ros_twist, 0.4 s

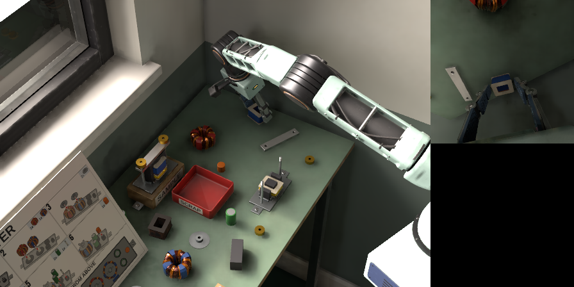R 689 -40 797, 2 -35 -94, 100 5 0, 64. Camera -369 867 2120, 56 -40 -72, -61 -80 -3

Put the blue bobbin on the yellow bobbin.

twist: {linear: {x: 0.001, y: -0.002, z: -0.003}, angular: {x: -0.02, y: -0.01, z: 0.00}}
gripper: {position: 0.040}
